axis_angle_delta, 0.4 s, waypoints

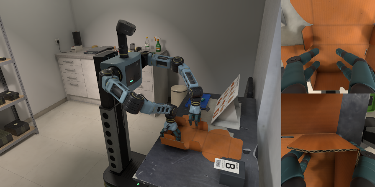R 417 -93 17, -1 1 -100, -100 0 1, 92, tips 19 -54 131, 19 54 131, -19 54 131, -19 -55 131. L 539 37 97, 0 0 -100, 1 -100 0, 38, tips 19 26 131, 19 -29 131, -19 -29 131, -19 30 131. Base. Camera 829 -1134 856, -47 78 -41, 87 48 -7

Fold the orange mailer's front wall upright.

right position: 0.2 -0.1 -1.0; rotation: 0.01 1.00 0.09 1.7; gripper: 9.5; thumb: 0.0 -0.1 0.0; index: 0.0 0.0 -0.1; middle: 0.0 -0.1 0.0; ring: 0.0 0.0 -0.1
left position: 4.0 3.3 1.2; rotation: -0.01 1.00 0.00 2.9; gripper: 2.0; thumb: 0.0 -0.8 -0.1; index: 0.0 1.4 -0.2; middle: 0.0 1.5 -0.2; ring: 0.0 -1.6 -0.2
base: 0.0 0.0 0.0
